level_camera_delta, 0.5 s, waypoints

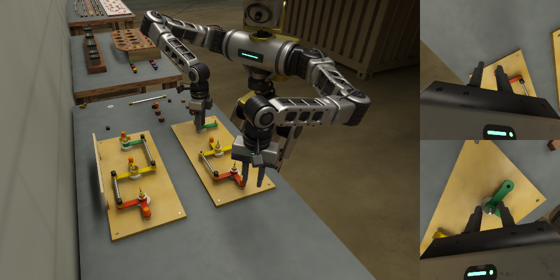R -43 592 947, 0 100 0, 29 0 96, 37. L 108 530 563, -1 100 -1, -94 0 34, 28. Base. Camera 1496, -1 58 82, 100 1 0

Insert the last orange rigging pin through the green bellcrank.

R500486500 L499500500500501500500 B500500500
